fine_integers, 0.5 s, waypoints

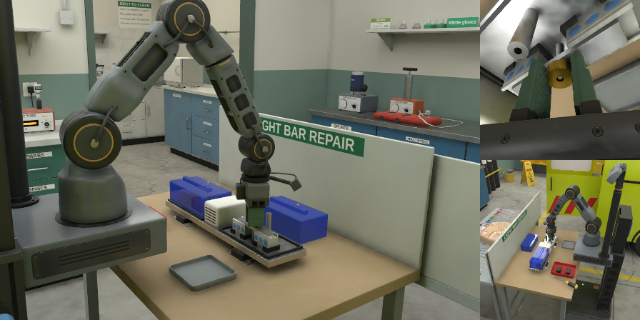R 438 -73 93, 0 0 -100, -46 -89 0, 23. Base. Camera -241 -951 513, 57 79 -23, 81 -58 2
43782,-7260,9329,30499,-7432,5,2326,0,0,0

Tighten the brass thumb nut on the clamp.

43749,-7277,9309,21727,-22663,30,1752,70,1,-8
